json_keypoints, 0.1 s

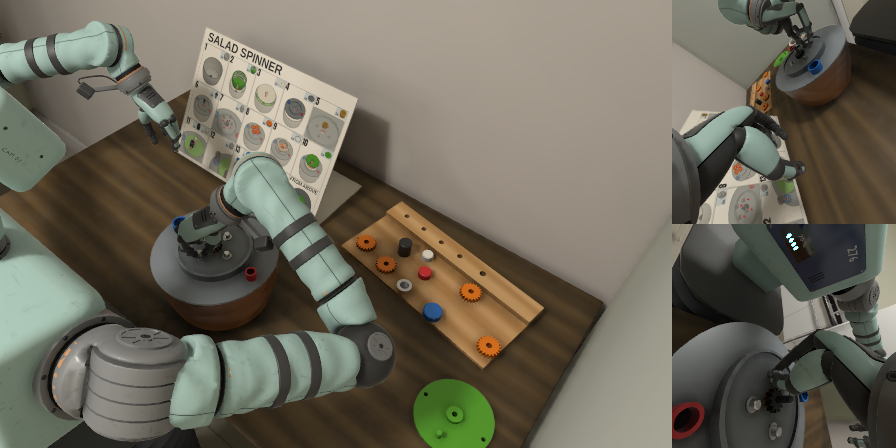R 330 -38 153, 8 21 -97, -77 64 7, 0, tips 12 31 104, 13 49 106, 5 37 57. L 465 206 172, 0 0 -100, -17 99 0, 24, tips 13 -14 104, 13 -64 105, 6 -36 62. Base. Camera -8 -572 878, 54 40 -74, 62 -78 3
{"right": {"points": [320.7, -64.0, 269.7, 338.2, -44.8, 152.1, 322.8, -32.1, 153.6], "thumb": [12.2, 30.8, 104.1], "index": [13.2, 48.7, 105.6], "middle": [5.4, 36.8, 57.4]}, "left": {"points": [464.8, 206.8, 291.8, 461.0, 228.0, 171.8, 468.3, 184.9, 171.9], "thumb": [12.9, -13.9, 104.5], "index": [13.0, -64.3, 104.9], "middle": [5.6, -36.1, 62.4]}, "base": [0.0, 0.0, 0.000]}

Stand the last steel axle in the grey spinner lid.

{"right": {"points": [320.6, -63.8, 263.4, 338.0, -44.9, 145.8, 322.6, -32.3, 147.2], "thumb": [14.2, 42.7, 100.1], "index": [15.2, 35.8, 100.6], "middle": [5.4, 36.8, 55.4]}, "left": {"points": [464.9, 206.5, 291.9, 461.0, 228.1, 171.8, 468.4, 184.5, 171.9], "thumb": [12.7, -13.1, 104.7], "index": [13.0, -64.9, 104.9], "middle": [5.6, -36.2, 62.5]}, "base": [0.0, 0.1, 0.000]}
